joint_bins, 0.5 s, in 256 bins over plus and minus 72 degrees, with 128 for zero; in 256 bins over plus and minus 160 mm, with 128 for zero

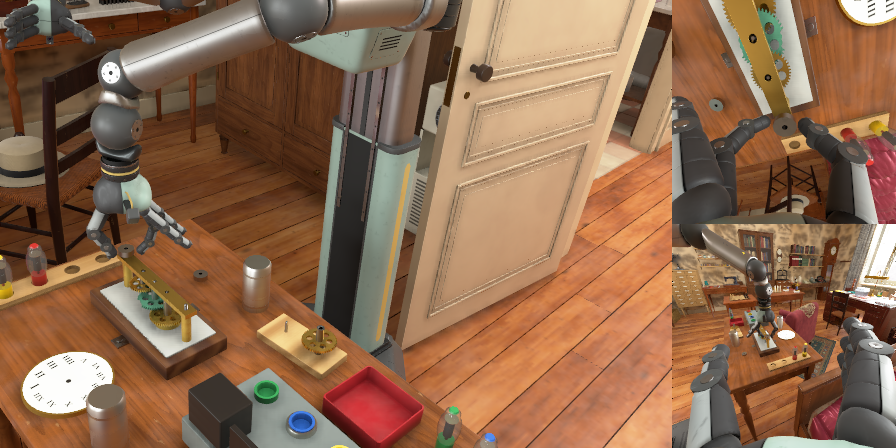R joints 5 59 13 91 -65 46 122, 536 -347 357, 41 91 -7, 91 -40 8, 126, tips 0 -75 145, 23 74 147, 0 74 147, -23 74 147. L joints 96 7 -127 65 -59 21 -51, 629 86 117, -1 -1 -100, 92 -39 0, 32, tips 0 26 145, 23 -100 131, 0 -24 146, -23 -99 133. Torso joints 814. Base. Camera 1090 978 791, -64 -57 -52, -71 70 10

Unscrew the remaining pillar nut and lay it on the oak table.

128 128 128 128 128 128 128 255 128 128 128 128 128 128 128 128 128 128 128 128 128 128 127 128 129 128 23 64 128 128 128 128 128 128 128 128 128 128 128 128 129 128 128 128
